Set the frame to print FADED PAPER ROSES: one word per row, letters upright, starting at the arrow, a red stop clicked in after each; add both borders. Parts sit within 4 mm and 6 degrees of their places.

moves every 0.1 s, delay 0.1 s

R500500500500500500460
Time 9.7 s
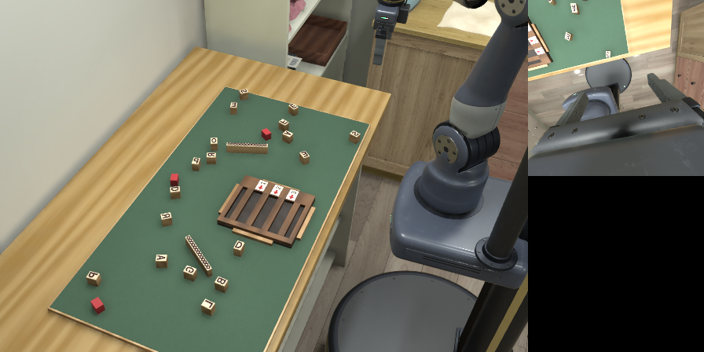C545 R577696555500600500532500595110e622622485

R497503501500498500460
R491508502500495500460
R481517503500490500460
R470528505500483500460
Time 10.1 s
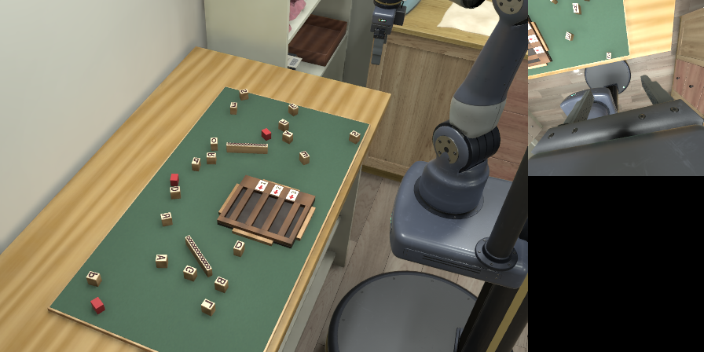C545 R574699555500600500527500596084e621622487

R460537508500478500460
R454543509500474500465
R451545509500472501500
R450546509500472501500
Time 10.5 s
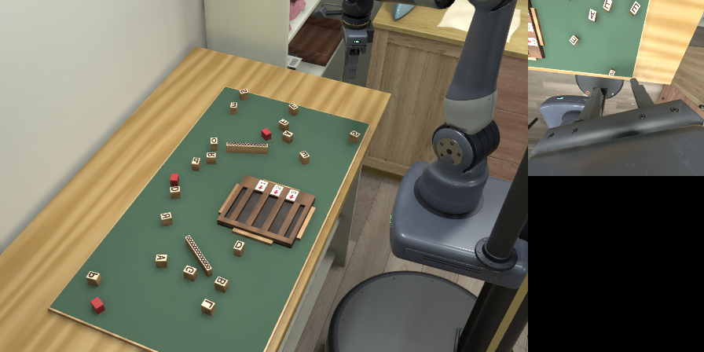C545 R557715558501600499493501600048e611622500

R451546509500473501500
R451547509500472501500
R452548509501473501500
R455549509501474501500
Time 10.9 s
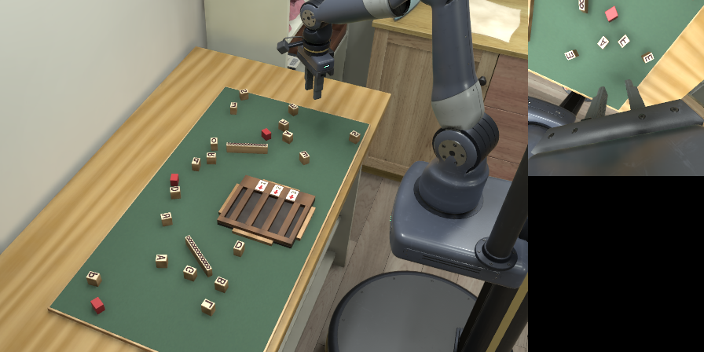C545 R535736562501600499453501588035e591628516

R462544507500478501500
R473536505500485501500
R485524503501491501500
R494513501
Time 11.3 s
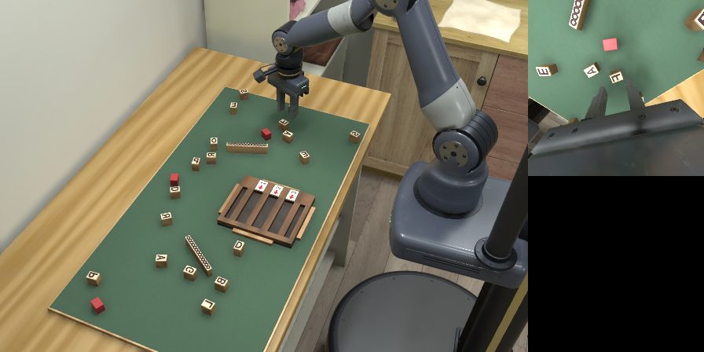C545 R521754564501600500431501572035e574640526

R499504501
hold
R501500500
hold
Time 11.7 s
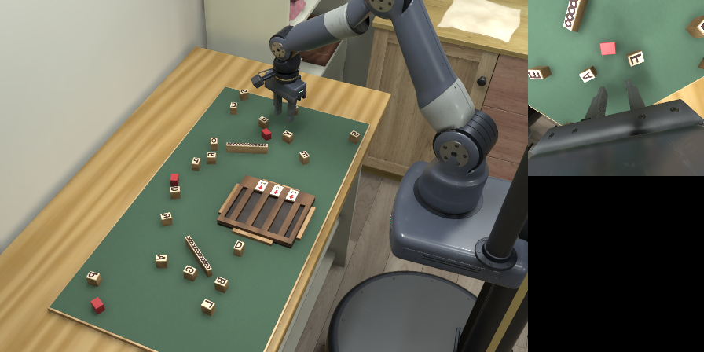C545 R520756564500600500429500571035e571642527

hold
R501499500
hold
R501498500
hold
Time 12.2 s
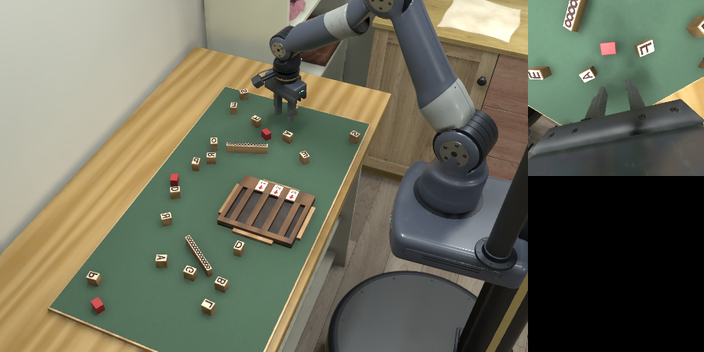C545 R520756564500600500429500571035e571642527

hold
hold
R495499501500499500500
R487499503500498500500
R475500506500497500500
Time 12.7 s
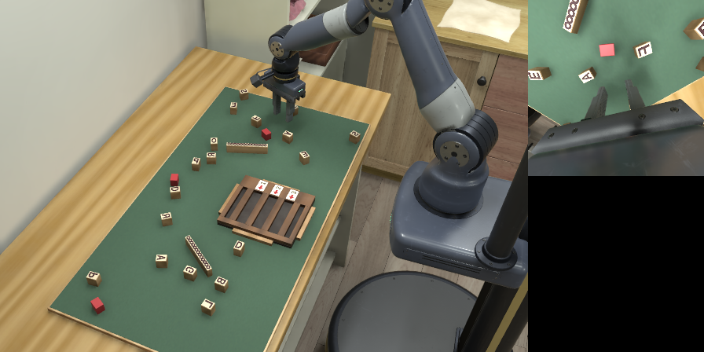C545 R518756565500600500429500570035e571642527

R466500508500495500500
R464500507500495500500
R471499506500496500500
R483499504
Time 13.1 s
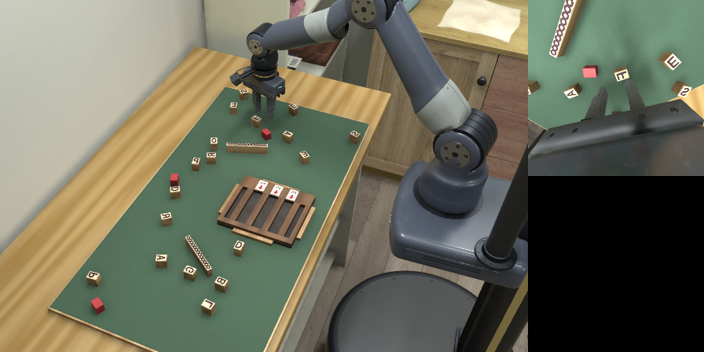C545 R504756568500600500424500565035e563649529

R493500502
hold
hold
hold
R500505498500499500500
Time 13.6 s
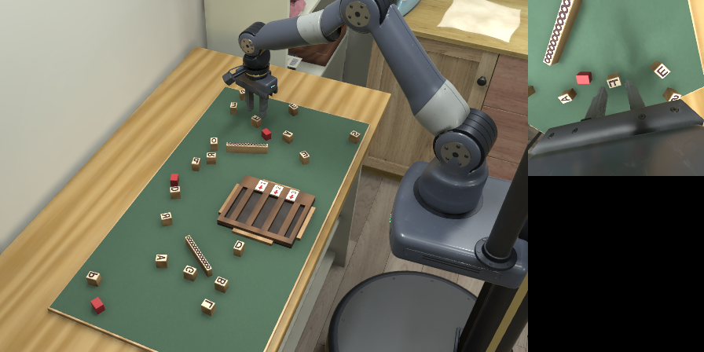C545 R500756568500600500424500564035e560652530

R500511497500498500500
R500514498
R501513499
R501508500
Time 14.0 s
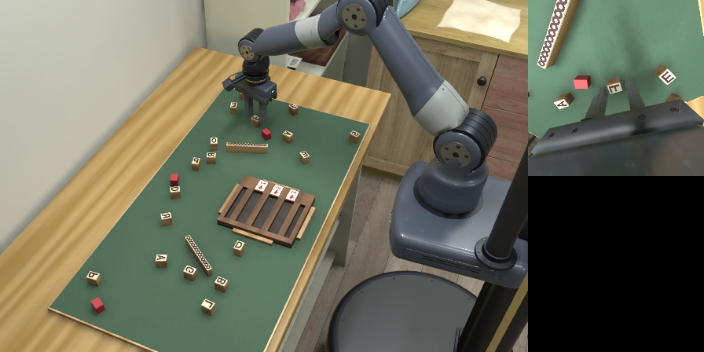C545 R500761568501600500422500563035e559654530

hold
R501499500
R501499499500500501474
hold
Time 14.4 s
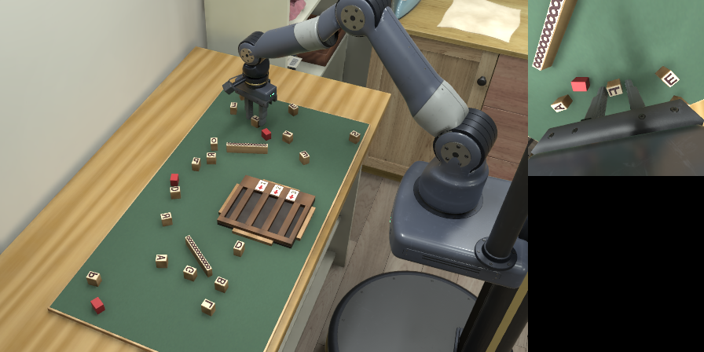C545 R500762568500600500422500563034e558654531

hold
hold
R501499500
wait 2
R501494500
R501488500
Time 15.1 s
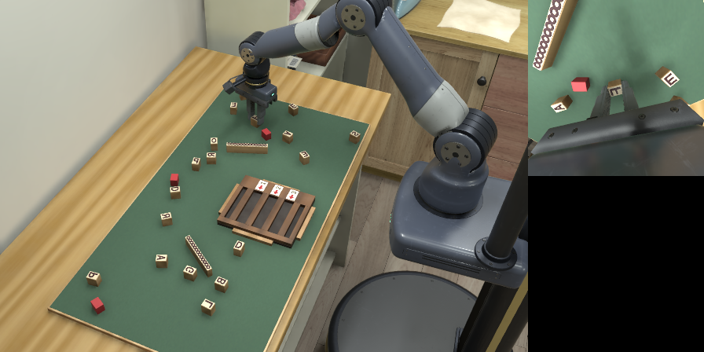C545 R500762568500600500422500563022e558654531

R501480499500501500500
R501474496500503500500
R501473489500511500500
R501475482500520500500
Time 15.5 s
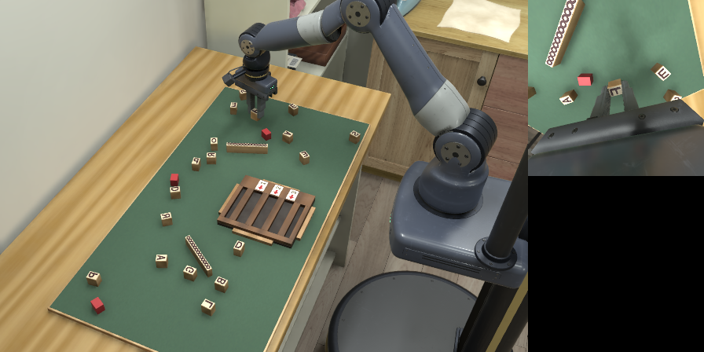C545 R500755567500600500424500565022e561651529

R501482473500529500500
R500489466499536500500
R500495463499541500500
R500498462500542500500
